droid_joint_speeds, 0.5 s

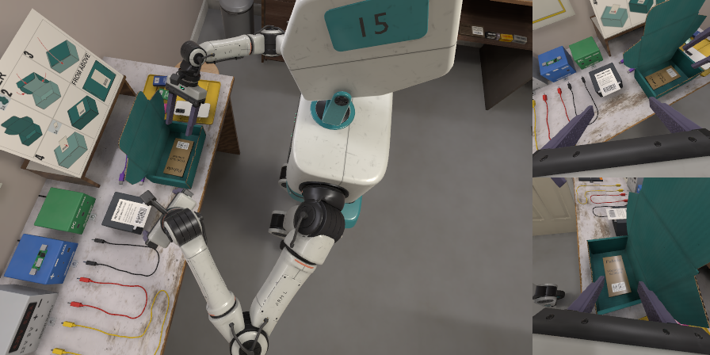R joints 55 32 -49 94 -104 74 -24, 549 -49 923, 22 59 -78, 94 -34 1, 77. L joints 42 65 -23 129 -110 89 30, 470 274 1009, 53 -18 -83, -31 -95 0, 128. Torso joints 349. Base. Camera 155 373 1792, 5 -32 -94, -98 -20 2

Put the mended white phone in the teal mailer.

[-0.26, 0.37, 0.10, 0.51, -0.44, -0.16, 0.85, 0.40, 0.00, 0.00, 0.00, 0.00, 0.00, 0.00, 0.00, 0.00, 0.000, 0.000, 0.000, 0.000]
